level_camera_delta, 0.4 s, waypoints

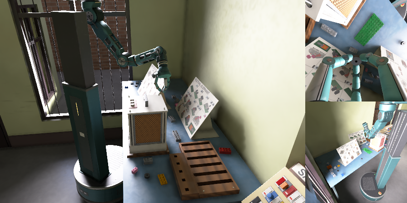R 67 543 1268, 0 100 0, -27 0 96, 21, tips 0 -18 152, 17 10 151, -17 10 151. Base. Camera 1565, 0 44 90, 100 1 0

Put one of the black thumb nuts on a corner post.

R485443423500499500485t500511495i487488492m513489493 B500500500
